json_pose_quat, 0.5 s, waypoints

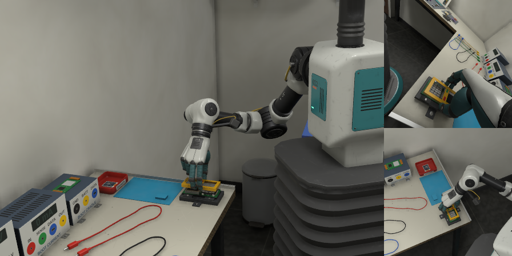R 358 -189 914, 0 -1 -100, 52 86 -1, 43, tips 15 18 125, 24 76 125, 6 75 125, -10 43 56, -22 42 51. Base. Camera 588 1026 1545, -16 -93 -34, -98 19 -5
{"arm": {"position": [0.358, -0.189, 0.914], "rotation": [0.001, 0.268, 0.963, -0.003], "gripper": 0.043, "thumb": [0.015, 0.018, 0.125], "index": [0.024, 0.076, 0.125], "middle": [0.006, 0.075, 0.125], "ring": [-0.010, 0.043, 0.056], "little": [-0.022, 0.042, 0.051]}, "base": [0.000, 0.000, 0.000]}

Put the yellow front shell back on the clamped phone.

{"arm": {"position": [0.356, -0.186, 0.911], "rotation": [-0.001, 0.268, 0.963, 0.001], "gripper": 0.028, "thumb": [0.015, 0.031, 0.123], "index": [0.023, 0.070, 0.124], "middle": [0.006, 0.069, 0.124], "ring": [-0.010, 0.043, 0.057], "little": [-0.021, 0.041, 0.052]}}
